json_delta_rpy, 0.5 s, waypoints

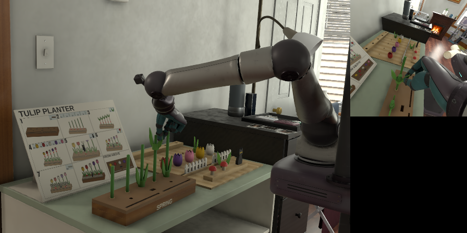R 476 246 202, 39 -8 -92, -9 -99 5, 0, tips 15 39 124, 16 53 126, 6 45 63, -10 43 56, -22 42 51. Base. Camera -331 1245 495, 60 -78 -17, -79 -61 5

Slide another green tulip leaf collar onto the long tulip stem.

{"arm": {"position": {"x": 0.3, "y": 0.1, "z": -95.5}, "rotation": {"roll": 0.1, "pitch": 0.0, "yaw": 0.0}, "thumb": {"thumb_x": 1.9, "thumb_y": 11.3, "thumb_z": -3.9}, "index": {"index_x": 2.0, "index_y": -11.8, "index_z": -4.4}, "middle": {"middle_x": 0.0, "middle_y": -0.4, "middle_z": 0.7}, "ring": {"ring_x": -0.2, "ring_y": -0.2, "ring_z": -0.1}, "little": {"little_x": 0.3, "little_y": 0.0, "little_z": -0.1}}, "base": {"forward": 0.0, "left": 0.1, "turn_left": 0.0}}
